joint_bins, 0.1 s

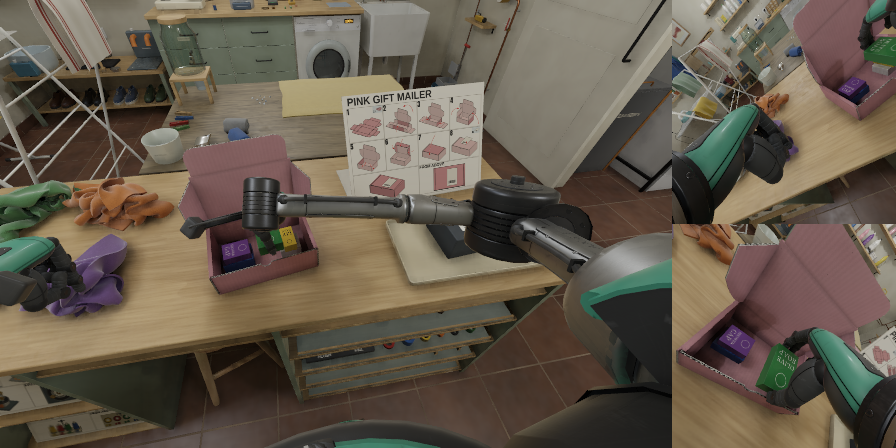R joints 62 27 -79 102 24 -82 71, 503 -18 119, 7 -7 -100, 100 2 7, 69, tips 15 5 125, 24 89 125, 6 89 125, -10 43 56, -22 42 51. L joints 46 90 -58 135 46 -47 52, 420 271 195, 14 -3 -99, -98 15 -14, 0, tips 21 -44 80, 17 -47 124, 6 -44 75, -10 -40 66, -23 -39 60. Torso joints 365. Base. Head -19 46. Camera 88 -25 572, 64 -23 -73, -32 -95 1

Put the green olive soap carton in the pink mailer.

128 127 128 126 128 129 127 143 128 128 128 128 128 128 128 128 128 128 128 128 128 128 128 128 128 128 128 128 128 128 0 128 128 128 128 128 128 128 128 128 128 128 128 128 128 128 128 128 128 128 128 128
